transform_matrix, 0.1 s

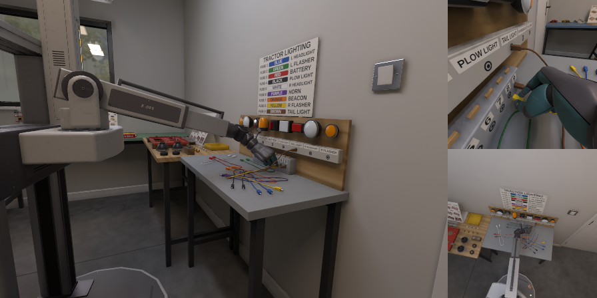R 826 127 822, 62 13 -78, 21 -98 0, 0, tips 17 38 122, 16 58 121, 7 33 70, -8 28 63, -17 31 56. Base. Camera 334 -853 1074, 23 96 -17, 97 -23 2
matrix: 0.758 0.206 0.619 0.826 0.162 -0.978 0.128 0.127 0.632 0.003 -0.775 0.822; gripper: 0.000; thumb: 0.017 0.038 0.122; index: 0.016 0.058 0.121; middle: 0.007 0.033 0.070; ring: -0.008 0.028 0.063; little: -0.017 0.031 0.056
base: 0.000 0.000 0.000

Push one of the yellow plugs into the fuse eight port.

matrix: 0.758 0.207 0.619 0.823 0.162 -0.978 0.128 0.126 0.632 0.003 -0.775 0.822; thumb: 0.017 0.045 0.120; index: 0.017 0.054 0.121; ring: -0.008 0.029 0.062
